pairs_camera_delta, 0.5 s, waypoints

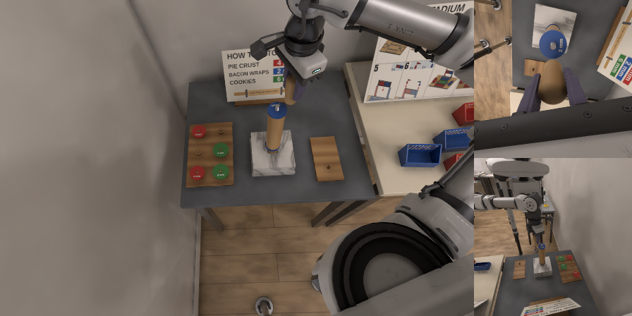R 130 -161 563, 8 42 91, -43 -80 41, 33. Camera 809, -8 -42 -90

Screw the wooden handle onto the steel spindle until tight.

position x=-26 y=+8 z=+5 rotation rx=+0.0 ry=+0.0 rz=+0.0 grip=-5
